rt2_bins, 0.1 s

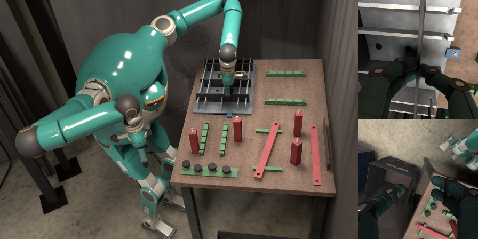R 310 -322 258, 0 0 -100, -68 73 0, 39, tips 0 -29 146, 12 27 147, -12 27 147. L 340 252 77, -9 7 -99, 34 -94 -9, 0, tips 0 8 145, 12 -7 146, -12 -8 146. Base. Camera 977 -945 1267, -44 57 -69, 86 50 -14

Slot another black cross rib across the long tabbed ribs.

0 128 128 128 128 128 128 175 128 128 128 128 128 128 128 128 128 128 128 126 128 128 128 255 128 128 128 128 128 128 128 128 128 128 128 128
